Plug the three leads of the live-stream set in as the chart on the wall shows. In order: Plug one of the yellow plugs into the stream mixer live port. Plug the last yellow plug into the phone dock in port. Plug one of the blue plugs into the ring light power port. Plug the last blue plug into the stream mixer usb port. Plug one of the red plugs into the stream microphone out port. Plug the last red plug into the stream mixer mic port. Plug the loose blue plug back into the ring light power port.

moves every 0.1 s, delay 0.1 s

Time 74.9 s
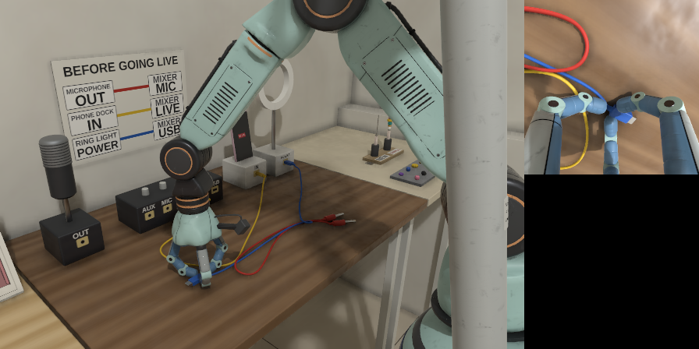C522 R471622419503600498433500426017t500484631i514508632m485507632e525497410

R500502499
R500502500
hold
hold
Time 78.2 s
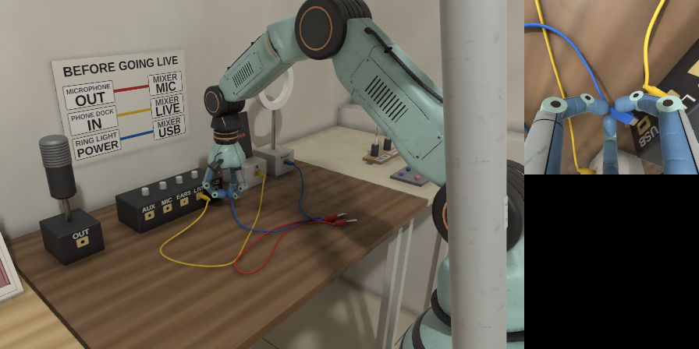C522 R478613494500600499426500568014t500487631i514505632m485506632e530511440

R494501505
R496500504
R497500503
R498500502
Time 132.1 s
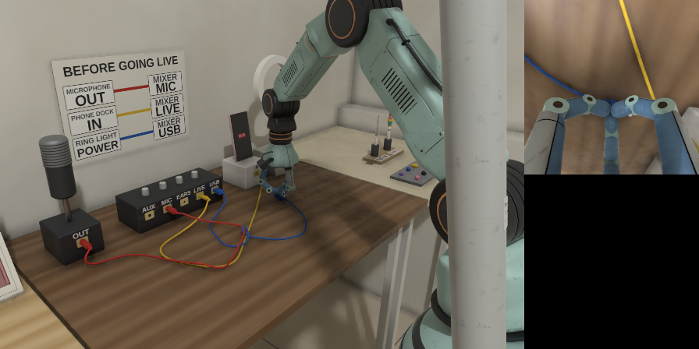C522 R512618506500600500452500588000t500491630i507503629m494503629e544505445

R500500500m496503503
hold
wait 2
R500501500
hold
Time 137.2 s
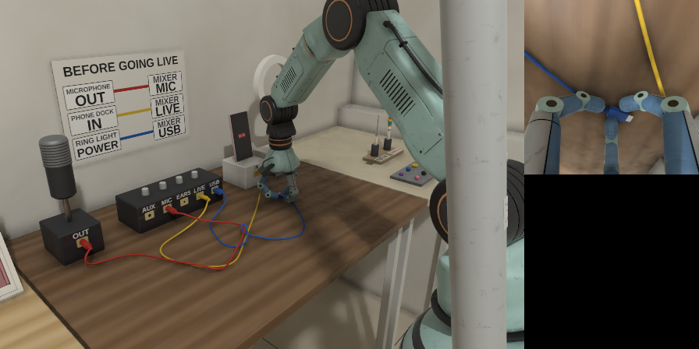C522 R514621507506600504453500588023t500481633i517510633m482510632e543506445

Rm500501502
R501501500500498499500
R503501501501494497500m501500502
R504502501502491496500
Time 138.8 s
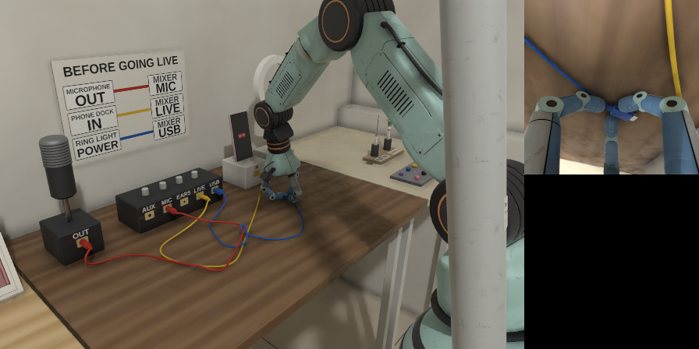C522 R517621509516598510449500586021t500482632i516509633m484509633e541506444

hold
R500500500497498505500
R500500500494496509500
R502499500493495510500
R501499500493495510500
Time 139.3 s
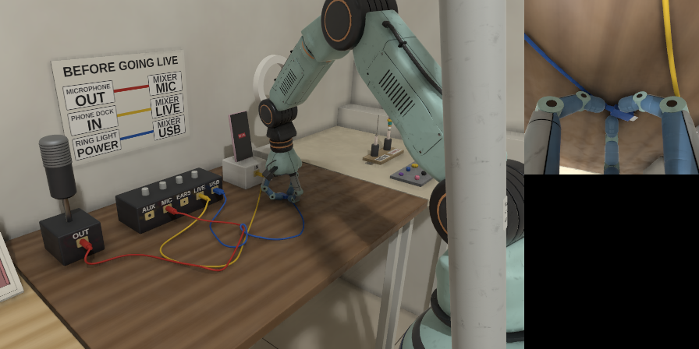C522 R517621508508600505446500584021t500482632i516509633m484509633e544506446

R500500501496497507500
hold
hold
Rt500505500i495497500m504497500
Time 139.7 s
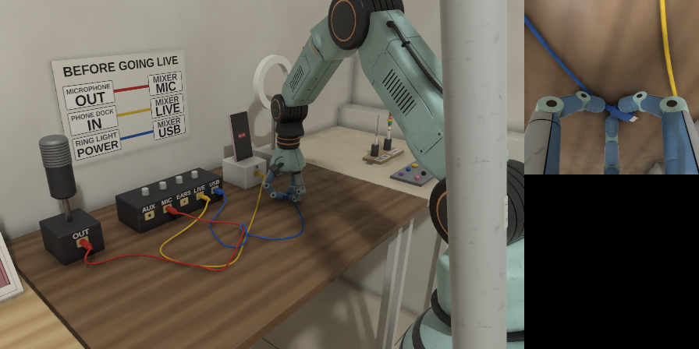C522 R517621509500600500442500582021t500482632i516509633m484509633e546506447

hold
Rt500500499i499499499m501499499
Rt500502499i496498497m504498498
Ri495498497m505498497
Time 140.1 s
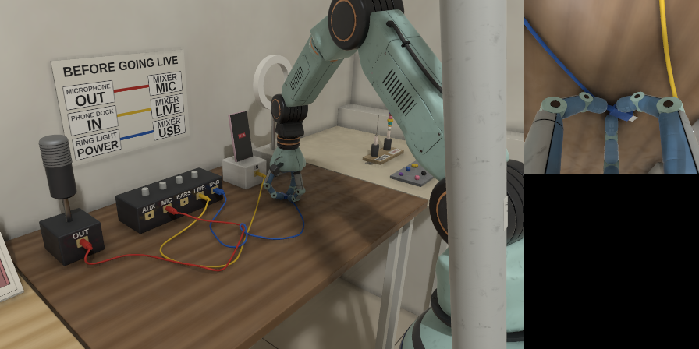C522 R517621508500600500443500582016t500484633i514508634m485508634e546506447

R500501499t500503499
R500502499
R500502500
R500502500
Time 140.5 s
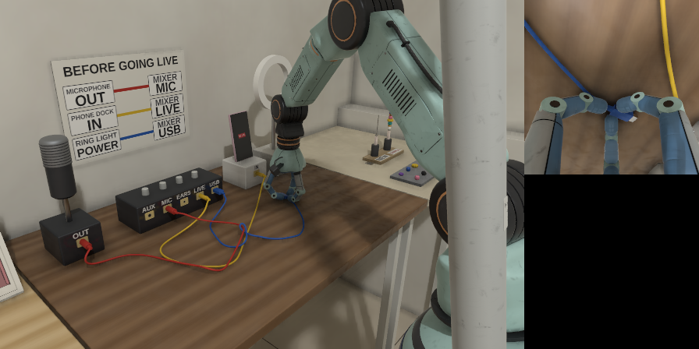C522 R517622508500600500443500582015t500485632i514508633m486508633e546506447

R500503500
hold
hold
R500503500
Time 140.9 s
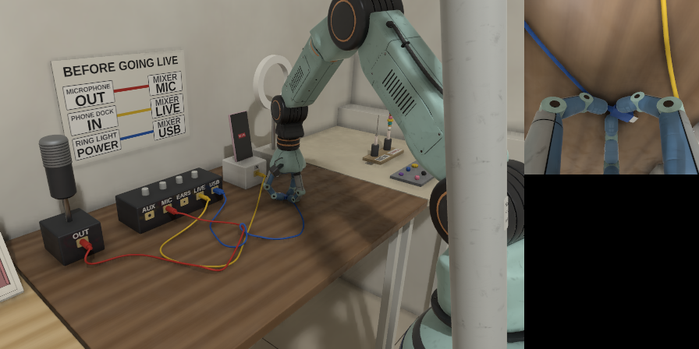C522 R517622508500600500443500582015t500485632i514508633m486508632e545506447

R500504500
hold
hold
hold
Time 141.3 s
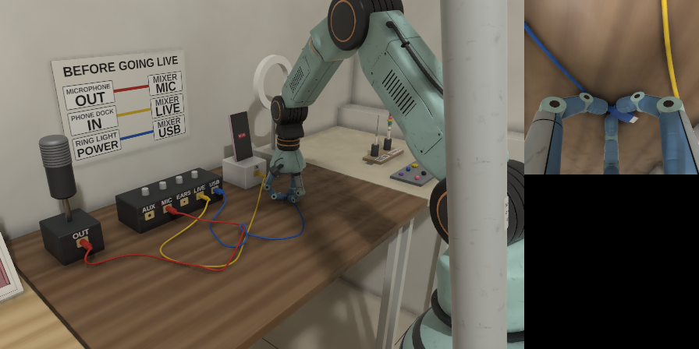C522 R517622508500600500443499582015t500485631i514508633m486508632e545506447

hold
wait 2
R500504500
hold
hold
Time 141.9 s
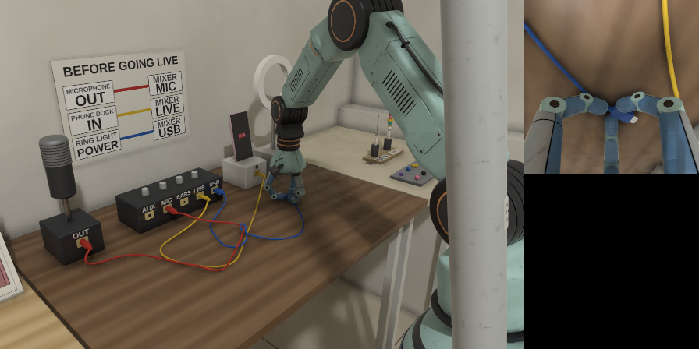C522 R517622508500600500443500582015t500485631i514508633m486507632e545506447

hold
R500500500t500503500i493496496m507497497
R500496501t500506498i489494493m510495494
R502493503t500507496i487493491m512494492
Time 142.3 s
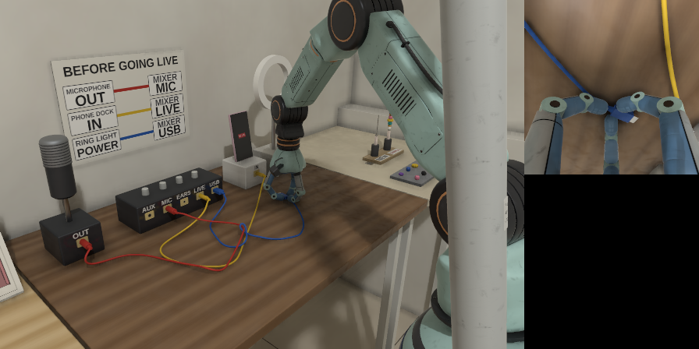C522 R517622508500600500443500582014t500486632i514507633m486507633e546506447

R503489505
R506486508500499500500t500507496m512494492
R509484511
R511484516500498500500
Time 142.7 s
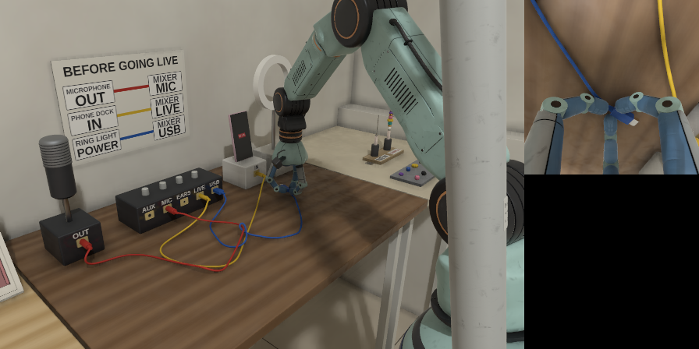C522 R519616512500600500442500581013t500487632i513507633m486506633e548504446

R513487519500497500500i489494492
R515491521500497500500
R516495522500497500500t500506496i490495493m511496493
R517497522500496500500
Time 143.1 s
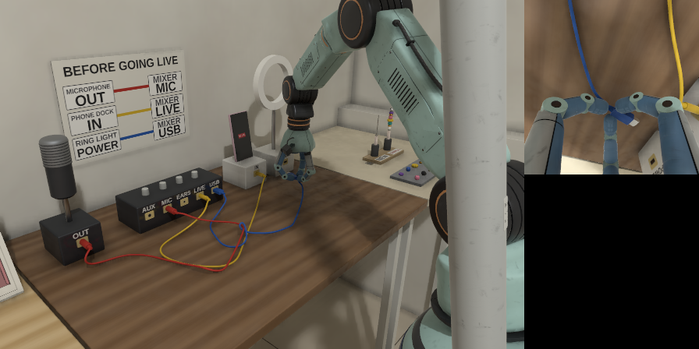C522 R525611519499600500439500579013t500487632i513507633m486506633e550505449

R517498523500496500500t500505497i490495494m510496494
R516499523500496500500
R516499523500496500500
R516499523501496500500
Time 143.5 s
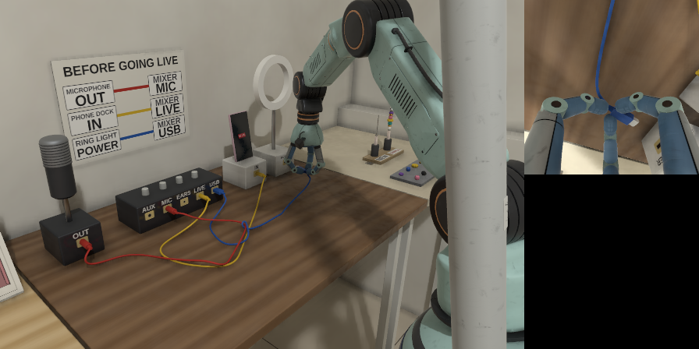C522 R532611529499600499434500575013t500487632i513507633m486506633e553510454

R515499523501497500500i491496494
R510500524500496500500
R504502525500496500500m510497494
R493504521501496500500
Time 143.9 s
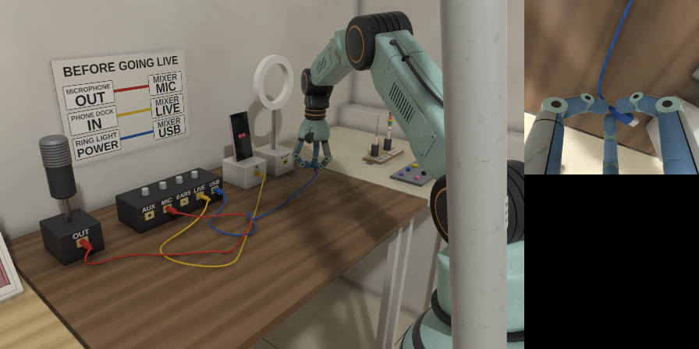C522 R537610542499600499429500570013t500487632i513507633m486506633e556519462

R484505515501497500500
R480505509500498499500
R482504505
R486503502
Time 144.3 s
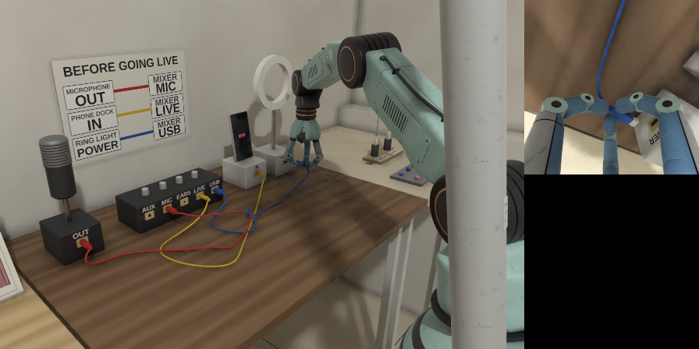C522 R530612546500600499427501568013t500487632i513507633m486506633e553528466

R490502501501500501500
hold
R499501500
hold
hold
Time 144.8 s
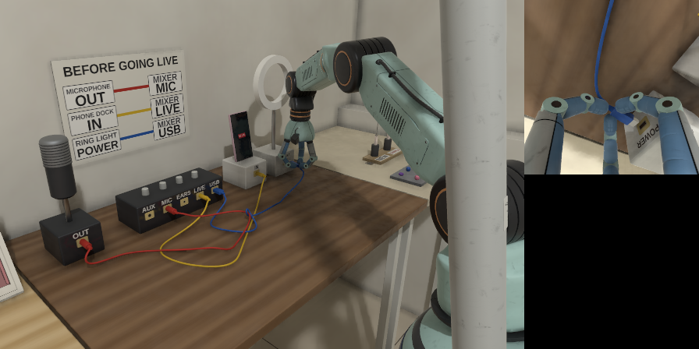C522 R527613546499600500427499568013t500487632i513507633m486506633e552529466

R500500501502500497500
R499501501504500494500
R497501502505500492500
R498501503506500491500
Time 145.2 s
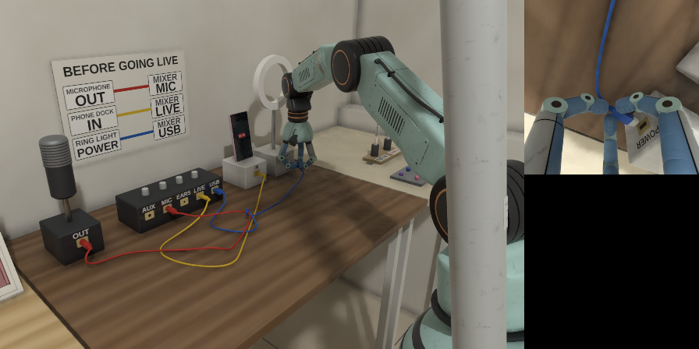C522 R527613547507600505427502568013t500487632i513507633m486506633e549528465

R499501503506500491500
R498501502506501492500
R498501501505501494500
R499501501503500496500
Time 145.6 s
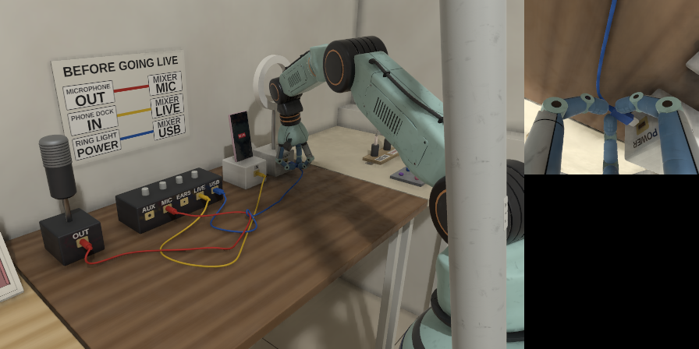C522 R527614548517598512428504569013t500487632i513507633m486506633e546528464

R500500501502500497500
hold
R499500500500500500500
hold
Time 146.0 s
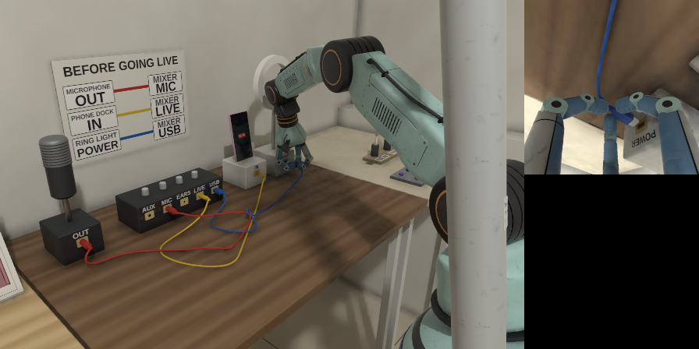C522 R527614548521597515428505569013t500487632i513507633m486506633e545528463

hold
R500500501
R499501501
R498501502
R497500503
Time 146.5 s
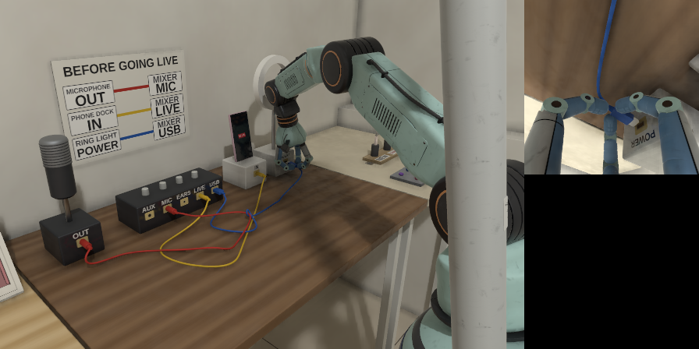C522 R527614549521597515428505569013t500487632i513507633m486506633e545528463

R497500503
R497501503
R497500502
hold
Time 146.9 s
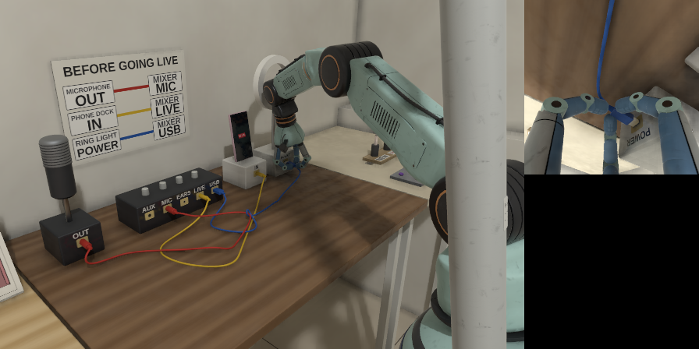C522 R525614550521597514428505569013t500486632i513507633m486506633e544531464

hold
hold
R499499501
R497498502t500505496i491495494m511498494
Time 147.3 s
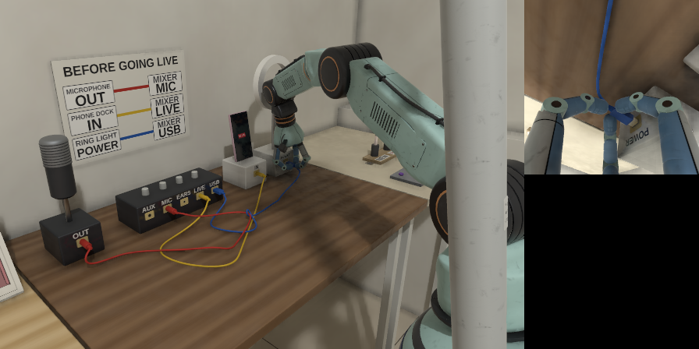C522 R525614550521597514428505569013t500486632i513507633m486506633e544531464

R497497502501500500500t500507495i489494492m513497492
R496496502502500501500
R496496502503500503500
R496496503504500505500
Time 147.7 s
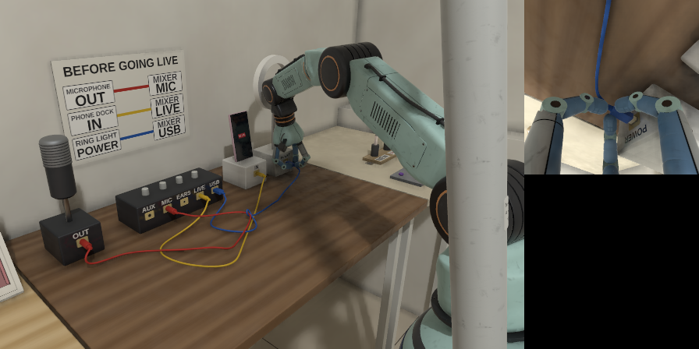C522 R525613551519597516428502570013t500486632i513506633m486506633e544530464

R495496503505500506500
R494496504506499506500
R494496504506499506500
R493496505504500504500
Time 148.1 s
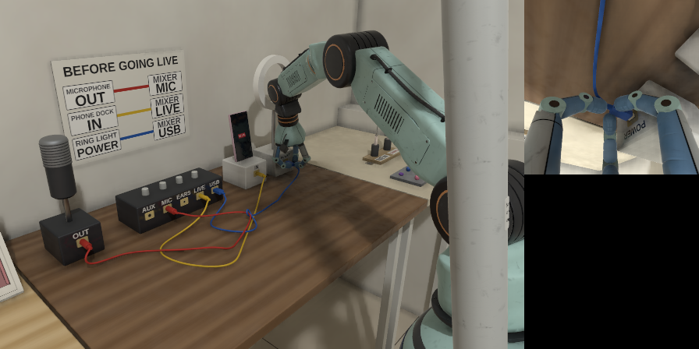C522 R524613551512597523428492569013t500485632i514505634m487505633e546524461

R493497505503500503500i487496491m512496492
R493497506
hold
R499501500500500500500
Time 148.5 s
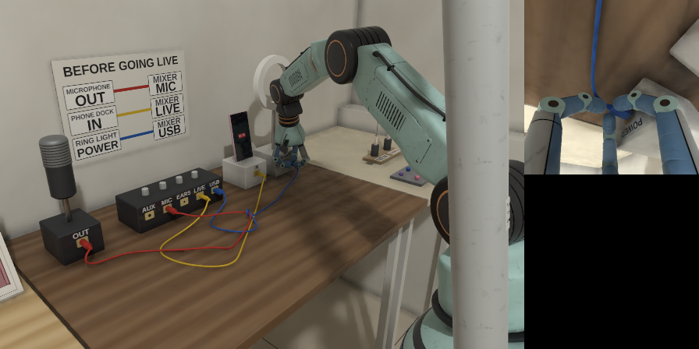C522 R523613552510596525428489569014t500483632i514503634m487504633e546523461

hold
R499500501
hold
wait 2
R499500500
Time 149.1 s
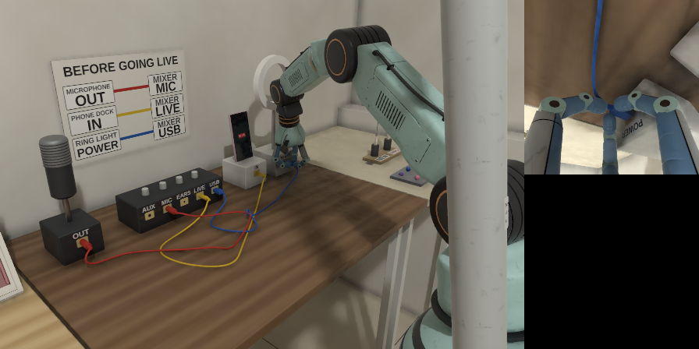C522 R523613551510596525428490569013t500485632i513505634m486505633e546523461

R500500500i487496490
R501500500t500506497i491498492m509498494
Rt500499499i498501496m502502497
R500500500t500495501i503504498m497504499
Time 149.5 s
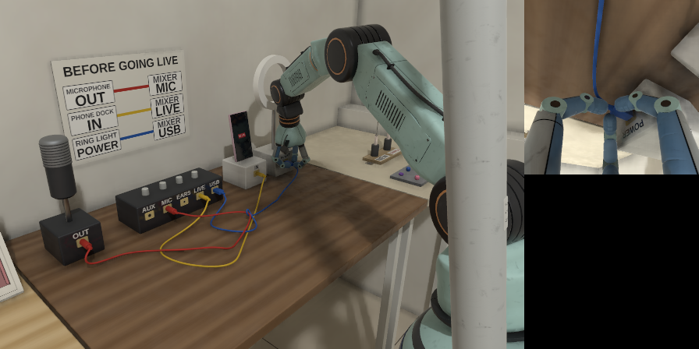C522 R523613551510596525428489569013t500486631i514506634m486506633e546522460

Rt500494502i503504499m496504500
Rt500495502i503505500m496504501
hold
R500500500t500498500i502505500m500501500
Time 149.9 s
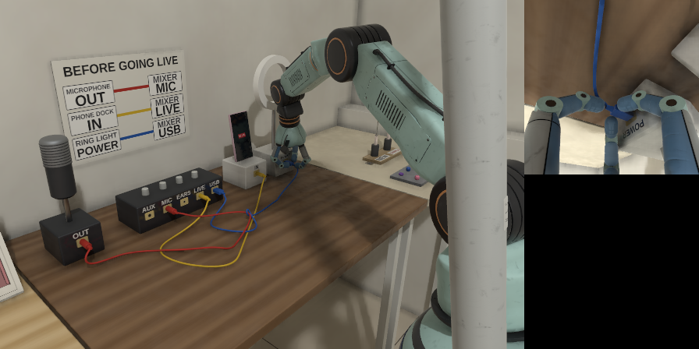C522 R524613551510596525428489569023t500480633i517508632m482510633e547522460

R500500500t500498500
R500499500
R501497499499501500500
R503491499495501503500t500500501
R505485498491501507500t500494500i506507500m494503500
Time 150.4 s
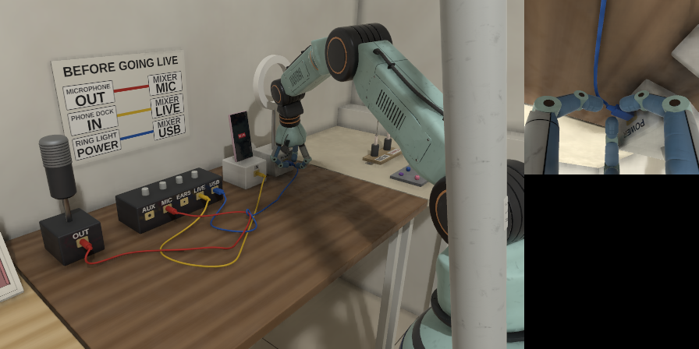C522 R524612551509597523428490569026t500479633i518511632m483510633e547522461

R510479493488501509500t500493500i508507500m493504500
R515474489487500509500i507504500
R519473483490500506500i502499500
R523475479494500502500
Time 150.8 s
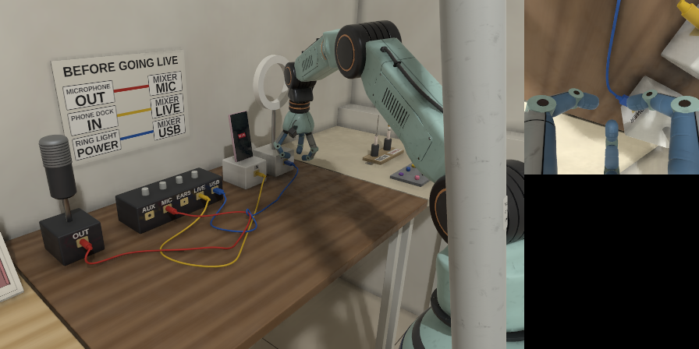C522 R529602547497600507430493571041t500472633i525517632m477514633e554518461

R527475475496500499500
R529474473497500498500i499499500
R527475475497500498500
R523478478
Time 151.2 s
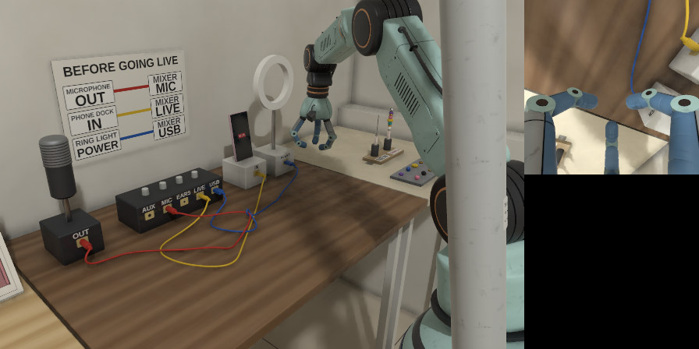C522 R540591535498600502430497571040t500472633i524515632m476514633e559504452

R518484484498500498500
R513489489
R506494494
hold
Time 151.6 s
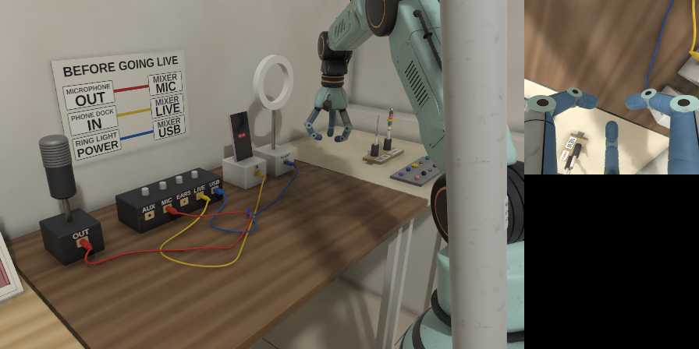C522 R547585529500600501430499571040t500472633i524514632m476514633e562499447

R500500500
hold
hold
hold
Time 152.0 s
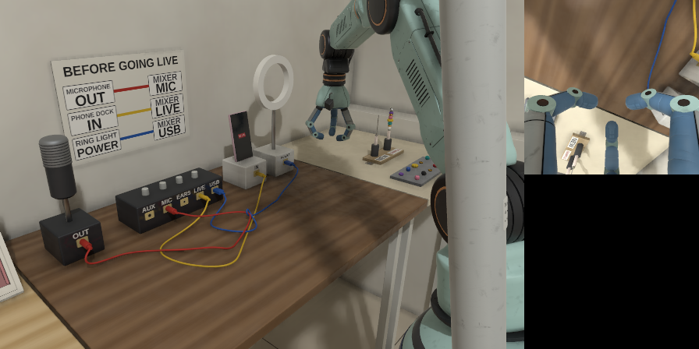C522 R548585529500600500430500571040t500472633i524514632m476514633e562499447

hold
hold
hold
hold
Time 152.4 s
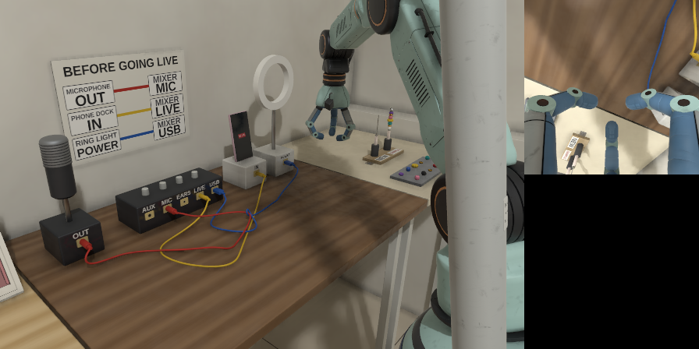C522 R548585529500600500430500571040t500472633i524514632m476514633e561499447

hold
hold
hold
hold
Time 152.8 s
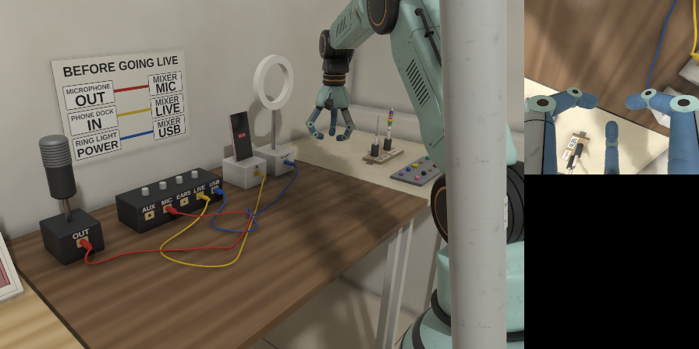C522 R548585529500600500430500571040t500472633i524514632m476514633e561499447

done
